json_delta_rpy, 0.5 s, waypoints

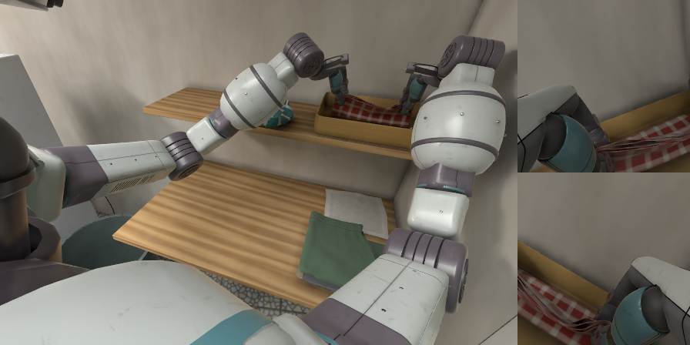R 977 -207 1249, 30 16 -94, 90 26 34, 0, tips 22 44 155, 31 63 155, 6 63 155. L 929 -17 1251, 39 -30 -87, -92 -15 -36, 0, tips 22 -45 154, 29 -66 155, 6 -65 156. Base. Camera 98 -235 1504, 69 45 -57, 56 -83 2

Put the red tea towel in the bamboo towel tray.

{"right": {"position": {"x": -23.1, "y": -5.9, "z": -27.2}, "rotation": {"roll": -0.4, "pitch": 3.4, "yaw": -0.1}, "thumb": {"thumb_x": 1.7, "thumb_y": 30.8, "thumb_z": -11.9}, "index": {"index_x": -2.1, "index_y": -19.0, "index_z": -7.7}, "middle": {"middle_x": 0.5, "middle_y": -8.5, "middle_z": -4.4}}, "left": {"position": {"x": -22.4, "y": -6.1, "z": -27.0}, "rotation": {"roll": -1.0, "pitch": 3.1, "yaw": -0.1}, "thumb": {"thumb_x": 2.3, "thumb_y": -28.5, "thumb_z": -10.6}, "index": {"index_x": 0.5, "index_y": 17.8, "index_z": -7.8}, "middle": {"middle_x": 1.0, "middle_y": 11.0, "middle_z": -5.7}}, "base": {"forward": 0.0, "left": -0.1, "turn_left": 0.0}}
